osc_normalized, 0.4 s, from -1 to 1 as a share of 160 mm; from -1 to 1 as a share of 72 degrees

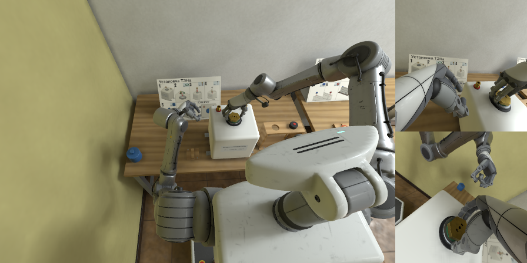R 596 -31 293, 1 -1 -100, -3 100 -1, 65, tips 12 10 134, 26 92 135, 7 91 136, -11 43 71. L 584 157 343, 2 -71 -70, -100 -6 3, 6, tips 17 -34 122, 19 -67 124, 7 -47 80, -11 -43 71. Base. Camera 2 185 1088, 54 -1 -84, -6 -100 -2

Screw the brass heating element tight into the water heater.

[-0.004, -0.005, -0.001, 0.002, 0.005, 0.651, -0.25, 0.000, 0.000, 0.000, 0.000, 0.000, 0.000, 0.000, 0.000, 0.000, 0.000, 0.000, 0.000, 0.000, 0.000, 0.000, 0.000, 0.000, 0.000, 0.87, 0.000, 0.000, 0.000, 0.000, 0.000, 0.000, 0.000, 0.000, 0.000, 0.000, 0.000, 0.000, 0.000, 0.000, 0.000]
